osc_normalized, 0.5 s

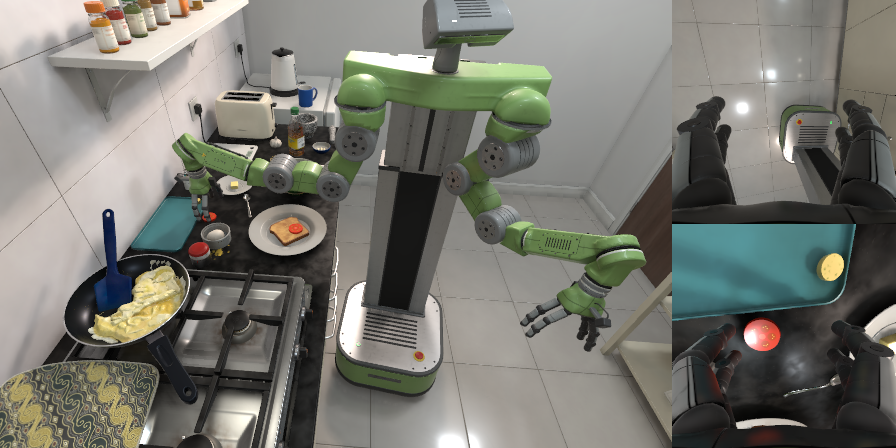R 52 -728 36, -11 2 -99, -99 -8 11, 108, tips 18 -62 147, 18 62 147, -18 62 147, -18 -62 147. L 379 371 71, 19 -16 -97, 7 -98 17, 126, tips 18 74 147, 18 -74 147, -18 -74 147, -18 74 147. Base. Camera 992 -84 848, -75 -14 -65, -20 98 2

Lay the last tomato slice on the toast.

[0.177, 0.012, -0.012, -0.026, -0.161, 0.078, -0.54, 0.000, 0.053, 0.006, 0.000, -0.055, 0.005, 0.000, -0.064, 0.008, 0.000, 0.051, 0.009, 0.000, 0.000, 0.000, 0.000, 0.000, 0.000, -1.00, 0.000, 0.000, 0.000, 0.000, 0.000, 0.000, 0.000, 0.000, 0.000, 0.000, 0.000, 0.000, 0.000, 0.000, 0.000]
